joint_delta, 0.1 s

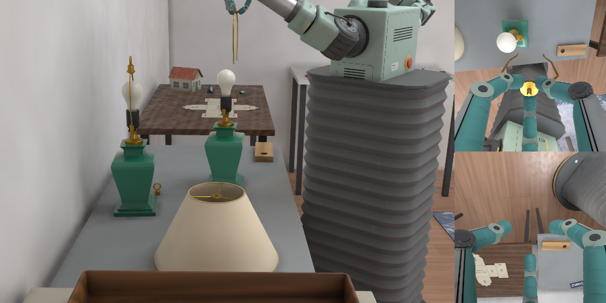R joints 128 84 -94 123 -135 158 61, 290 -429 1172, 0 0 -100, -9 100 0, 56, tips 0 -36 146, 31 18 146, -31 18 146. L joints 130 40 -91 96 -110 141 -21, 418 209 1300, 0 0 -100, 88 -48 0, 17, tips 0 15 145, 16 -8 146, -14 -9 145. Torso joints 413. Base. Camera -739 1732 1421, 59 -75 -30, -79 -62 1

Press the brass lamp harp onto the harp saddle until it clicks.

R499499500500501499501500t500500500i500500500m500500500 L539566456518485525421505t500473482i465520470m533519472 B500500500
